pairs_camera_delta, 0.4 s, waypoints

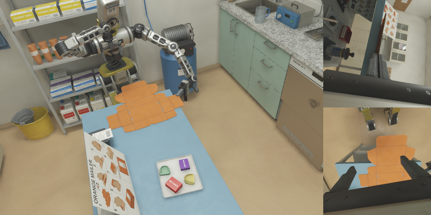R -334 -353 1765, 11 74 66, 86 -40 30, 110. L 115 -86 1832, -58 59 -56, -12 -74 -66, 2. Base. Camera 1165, -11 -74 -66

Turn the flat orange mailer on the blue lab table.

R: position x=+0 y=+0 z=+0 | L: position x=+0 y=+0 z=+0 rotation rx=+0.1 ry=+0.4 rz=+0.3 grip=+41
